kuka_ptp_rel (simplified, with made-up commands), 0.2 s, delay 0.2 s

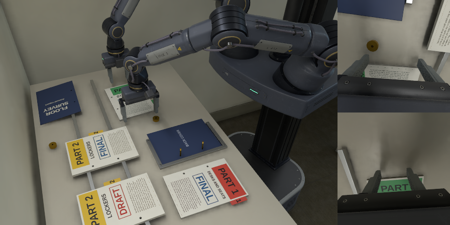R joints 29 46 2 90 -32 38 -82, 470 -409 780, 0 -1 -100, -98 20 0, 57. L joints -28 85 15 51 -37 61 -47, 520 -160 779, 0 0 -100, 98 -20 0, 110. Torso joints 518. Base. Camera 938 590 1510, -45 -62 -65, -81 59 0

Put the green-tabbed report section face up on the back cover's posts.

R: PTP_REL {A1 -0.59, A2 0.71, A3 -0.25, A4 -0.13, A5 -0.18, A6 -0.43, A7 0.74}
L: PTP_REL {A1 -0.39, A2 0.76, A3 -0.03, A4 -0.69, A5 0.05, A6 -0.06, A7 0.20}
